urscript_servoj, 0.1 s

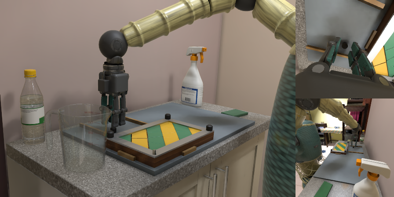R joints 126 0 64 95 -52 -66 -27, 619 245 59, -1 0 -100, -96 -26 1, 34. Torso joints 475. Camera -199 655 339, 81 -54 -23, -54 -84 3
servoj([2.1989, -0.0025, 1.1119, 1.6550, -0.9038, -1.1505, -0.4799])
rq_move(177)
set_torso([0.475])

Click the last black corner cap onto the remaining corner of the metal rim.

servoj([2.1914, -0.0068, 1.1007, 1.6617, -0.9114, -1.1341, -0.4752])
